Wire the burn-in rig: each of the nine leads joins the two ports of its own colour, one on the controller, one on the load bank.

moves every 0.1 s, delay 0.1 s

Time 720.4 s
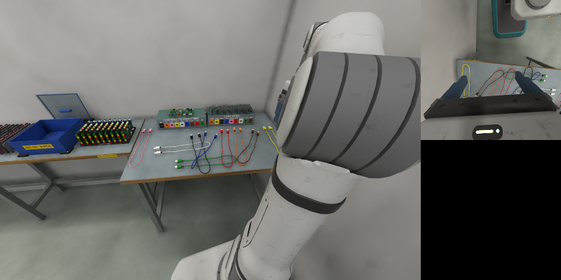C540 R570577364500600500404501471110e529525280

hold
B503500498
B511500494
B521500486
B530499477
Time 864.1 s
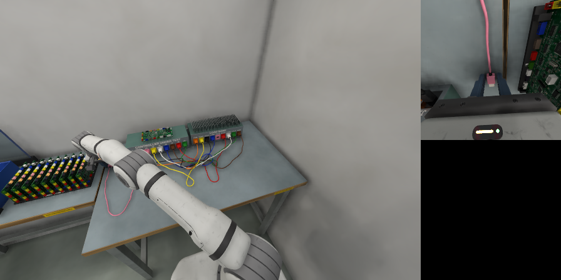C540 R362666388492596526404500472027e443596323

hold
hold
hold
hold
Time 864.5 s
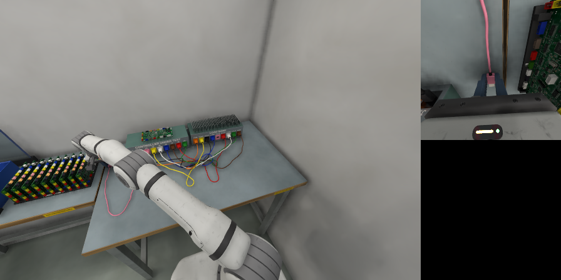C540 R362666388492596526404500472017e443596323

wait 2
R500483500
R503467500499500500500
R517461500497500499500
R533468501493500498500
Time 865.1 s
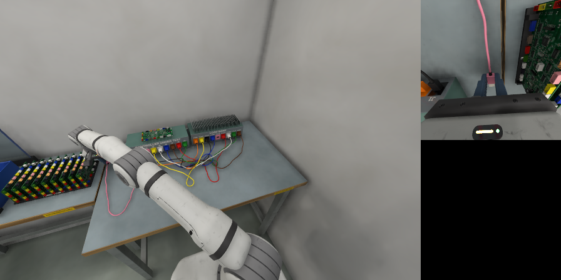C540 R365656389493597524404500472017e446590323

R551480503489500497500
R563493504487500496500
R568499506488500496500
R568500508490500497500
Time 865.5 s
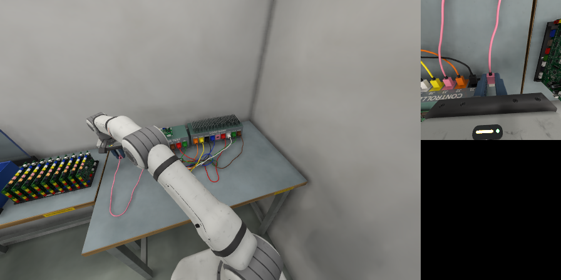C540 R389651390497600508404499472017e459572326

R567500511493500497500
R567500514495500498500
R566500516
R566499517499501499500
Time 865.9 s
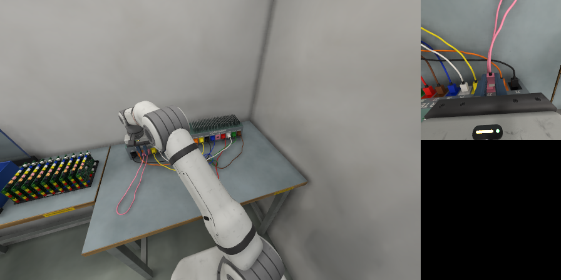C540 R418651396499600500404499472017e474560329

R565499518
R565500518
R565500518
R565499519
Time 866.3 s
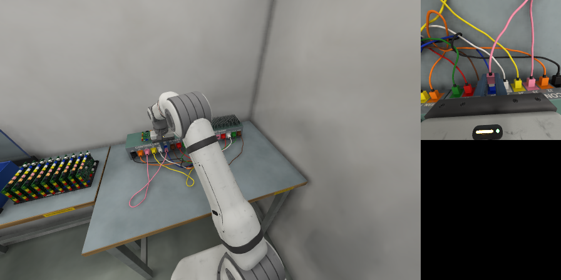C540 R446651403500600500404500473017e488553331

R564499520
R563500520501500500500
R560500519502500500500
R555500518503500501500
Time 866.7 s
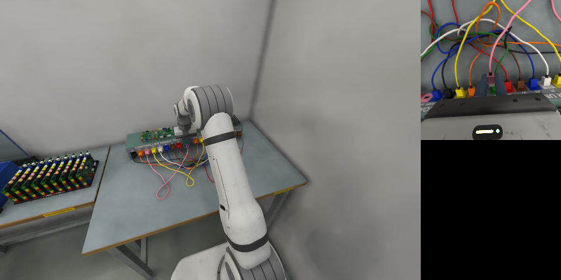C540 R473651412499600501404500473017e501549334

R547499518504500501500
R540499517505501501500
R534500515505501500500
R531500514505500501500
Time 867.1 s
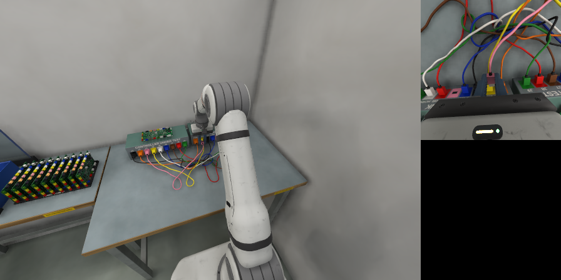C540 R491651419498600508404500474017e510548335

R529500515506500501500
R529499516506500501500
R528499516506500501500
R528500516507500502500
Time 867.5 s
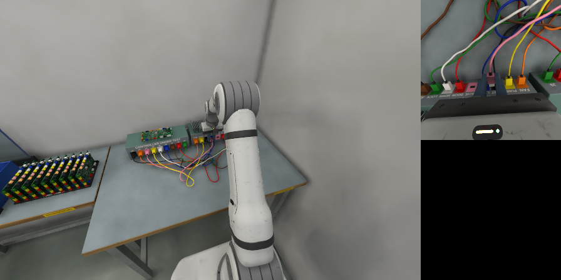C540 R503651426496599516404500473017e516548335

R528503515507500502500
R526506514506500502500
R516515509
R507521503502500500500
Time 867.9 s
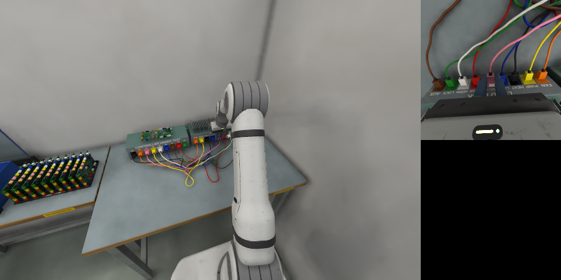C540 R513654431493597524404499473017e521549338

R501515501
hold
hold
hold
hold
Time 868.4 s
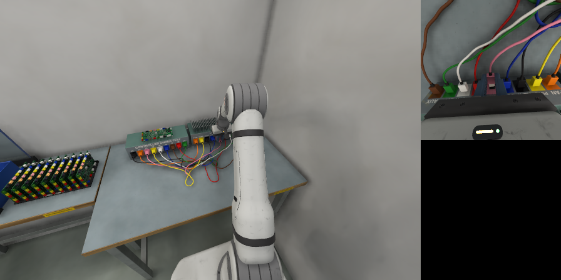C540 R514658431493597525404500473017e521551339

R499500502
R498500505499500500500
R498500506
R499499505
R499499505
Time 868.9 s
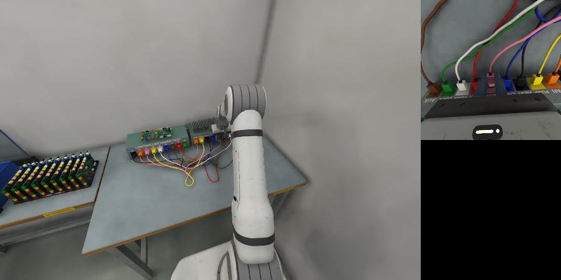C540 R513658433493597524404500473017e521552340

R499499505
R499499504
hold
hold
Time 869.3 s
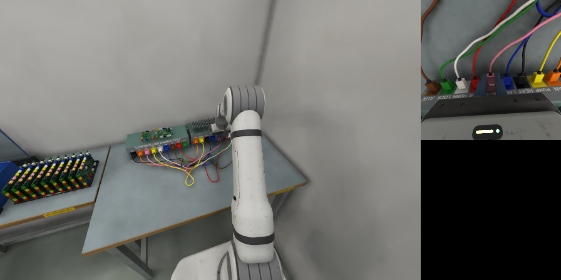C540 R513658435493597523404500473017e520553342

R498500508
R496500513
R497500512
R498500508502500500500
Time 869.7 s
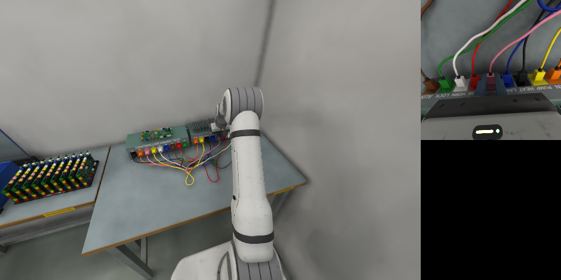C540 R512658437494597522404500473017e520555344

R499500503
R500500499
R500500498
hold
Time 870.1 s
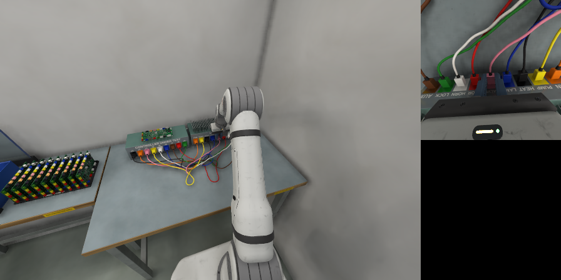C540 R512658436494597525404500474017e520554342

hold
R500499498499500500510
hold
hold
hold
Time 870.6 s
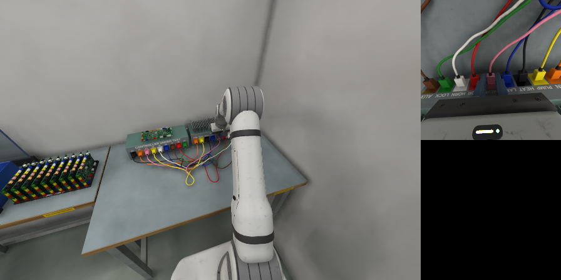C540 R512658436494597524404500474027e520554342

R501491500
R501475500
R501459499
R500452499
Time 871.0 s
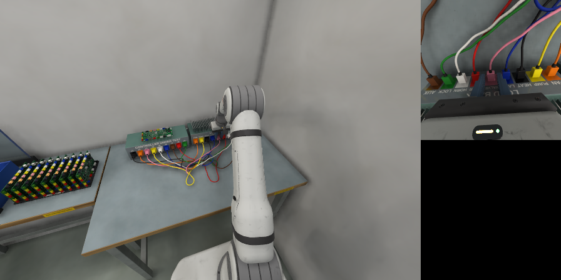C540 R512651436494597524404500474027e520550339

R507454491499500500540
R518462475497500499540
R520472456494500498540
R509481442490499497540
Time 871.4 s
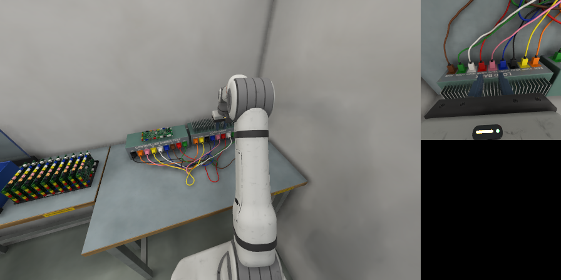C540 R517633429495598521404500474043e523541327

R487486443488499497540
R464488454487499497540
R452490470489499497540
R454494486492499498536
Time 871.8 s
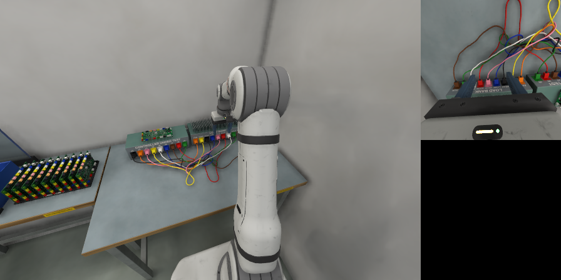C540 R509627408498600505404500473079e518536318

R468497496496499499500
R485500500
hold
hold
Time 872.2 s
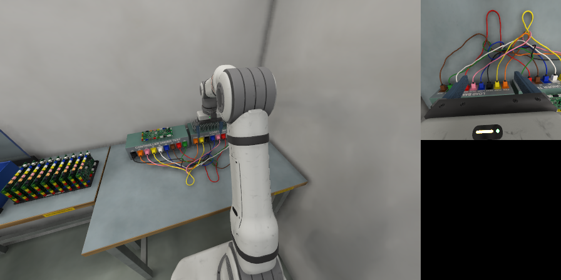C540 R498626406500600500404500472110e515537319

hold
hold
hold
hold
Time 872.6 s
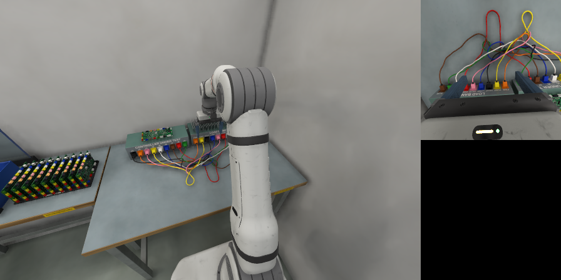C540 R498626406500600500404500472110e515537319

hold
hold
hold
hold
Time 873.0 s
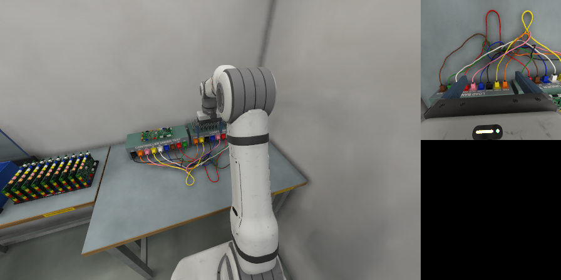C540 R498626406500600500404500472110e515537319

done
